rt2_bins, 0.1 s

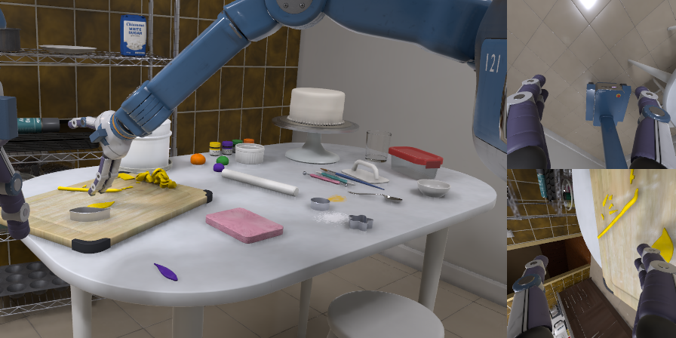R 817 -414 865, 68 -48 -55, -45 31 -83, 126, tips 0 -75 146, 12 74 147, -12 74 147. L 659 225 942, 0 0 -100, 0 -100 0, 126, tips 0 75 145, 12 -74 147, -12 -74 147. Camera 413 596 1131, 6 -97 -25, -100 -7 6

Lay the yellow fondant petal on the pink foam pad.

0 132 127 123 128 128 128 0 128 128 128 128 128 128 128 128 128 128 128 128 128 128 128 0 128 128 128 128 128 128 128 128 128
